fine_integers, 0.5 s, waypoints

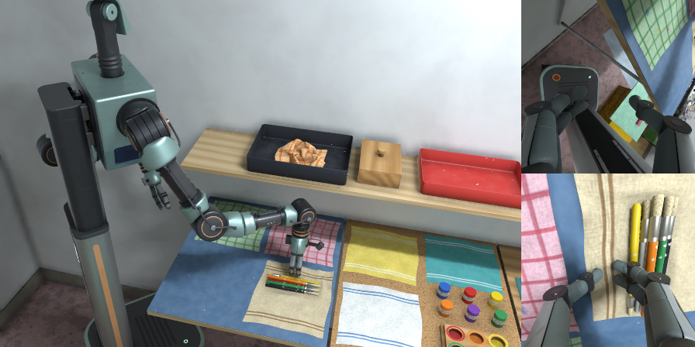R 476 -413 798, -8 -8 -99, -68 -73 11, 14, tips 0 -16 145, 12 15 147, -12 15 147. L 187 93 834, 14 -54 -83, 1 -84 55, 59, tips 0 39 146, 12 -38 146, -12 -38 146. Base. Camera -216 -1330 1975, 42 71 -56, 87 -49 2
47597,-41294,79844,28297,-11145,-643,1376,0,-1605,14483,1152,1483,14652,-1151,1479,14650,18690,9250,83379,25570,690,1783,5935,0,3877,14560,1151,-3768,14637,-1152,-3768,14637,0,0,0

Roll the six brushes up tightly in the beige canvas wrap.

47196,-41835,79759,28556,-11244,-520,3319,0,-2912,14605,1151,2320,14653,-1152,2316,14651,18678,9234,83389,25575,685,1797,5948,0,3907,14563,1151,-3803,14640,-1152,-3803,14641,-11,-23,-6
